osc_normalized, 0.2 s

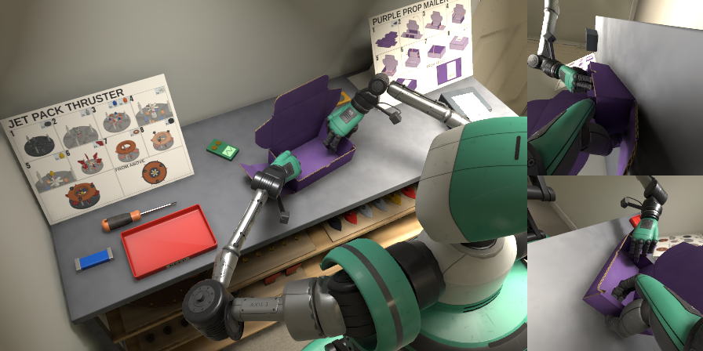R 559 -103 32, 17 -4 -99, -14 99 -6, 25, tips 15 29 125, 23 69 126, 7 69 125, -10 41 58, -22 39 57. L 548 106 22, 69 1 -73, -5 100 -4, 0, tips 14 -41 123, 23 -53 124, 6 -52 125, -10 -43 56, -22 -42 51. Base. Camera -149 503 1035, 55 -27 -79, -43 -90 1

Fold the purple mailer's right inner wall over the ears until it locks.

[0.000, 0.000, 0.000, 0.000, 0.000, 0.000, 0.57, 0.000, 0.016, 0.000, 0.000, 0.020, -0.004, 0.000, 0.000, 0.000, 0.000, 0.000, 0.000, 0.000, 0.000, 0.000, 0.000, 0.000, 0.000, 0.000, 0.000, 0.000, 1.00, 0.000, 0.000, 0.000, 0.000, 0.000, 0.000, 0.000, 0.000, 0.000, 0.000, 0.000, 0.000, 0.000, 0.000, 0.000, 0.000, 0.000, 0.000]
